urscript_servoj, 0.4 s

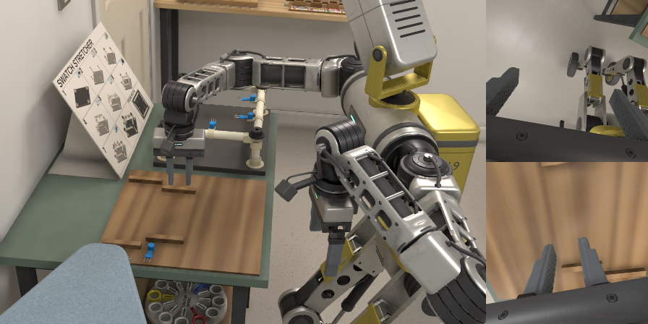R joints 83 25 -77 88 -96 100 -23, 475 -90 111, -1 0 -100, 100 -9 -1, 28. L joints 89 84 -53 139 119 -113 61, 239 295 223, 0 0 -100, 0 -100 0, 110. Torso joints 347. Base. Camera 508 1121 920, -12 -84 -53, -99 11 5
servoj([1.4536, 0.4390, -1.3456, 1.5445, -1.6781, 1.7480, -0.3955]) # right
rq_move(190) # right
servoj([1.5561, 1.4657, -0.9271, 2.4311, 2.0736, -1.9663, 1.0687]) # left
rq_move(0) # left
set_torso([0.347])
set_base([0.000, 0.000, 0.0000])

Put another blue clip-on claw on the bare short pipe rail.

servoj([1.4851, 0.0372, -1.4150, 1.0005, -1.7210, 1.6515, -1.1418]) # right
servoj([1.5561, 1.4657, -0.9270, 2.4309, 2.0744, -1.9658, 1.0689]) # left
